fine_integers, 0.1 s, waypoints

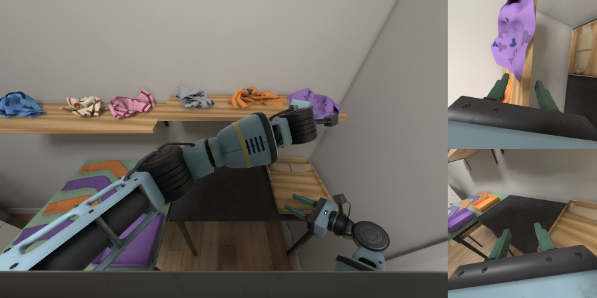R 389 -252 164, 67 65 -34, 69 -72 -1, 50. L 579 -238 411, 86 -34 -38, -35 15 -93, 55. Base. Head 0 42. Camera 111 0 679, 74 0 -67, 0 -100 0
38865,-25198,16390,-21083,-8375,-14632,4965,57859,-23841,41064,-12215,18093,-12067,5471,0,0,0,9,7329

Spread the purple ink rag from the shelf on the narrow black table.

38941,-25226,16363,-21137,-8496,-14568,4965,58407,-24062,41009,-11596,18723,-12499,5471,-29,-2,0,-7,7267
